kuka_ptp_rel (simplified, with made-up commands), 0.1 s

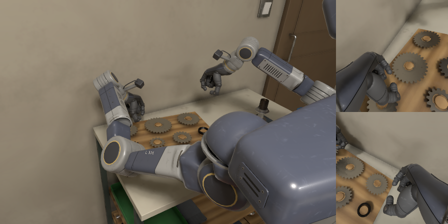R joints 17 82 -60 74 59 -82 42, 609 -17 969, -8 22 -97, 98 18 -4, 15, tips 17 24 106, 18 65 107, 6 44 73, -10 40 66, -21 39 59. L joints 33 72 -44 43 77 -82 -24, 648 249 869, -20 -29 -93, -86 50 3, 12, tips 17 -26 106, 18 -63 106, 6 -44 73, -10 -40 65, -21 -39 59. Torso joints 462. Base. Camera -189 441 1405, 81 -30 -51, -32 -95 4

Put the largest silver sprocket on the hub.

R: PTP_REL {A1 -2.13, A2 -1.68, A3 -0.24, A4 -2.54, A5 -0.61, A6 2.91, A7 -0.91}
R: GRIP(11.9)
L: PTP_REL {A1 -1.49, A2 0.22, A3 0.37, A4 -3.48, A5 0.14, A6 1.08, A7 -2.16}
L: GRIP(12.7)
L: SET_index({index_x 0.0, index_y 1.5, index_z -0.5})
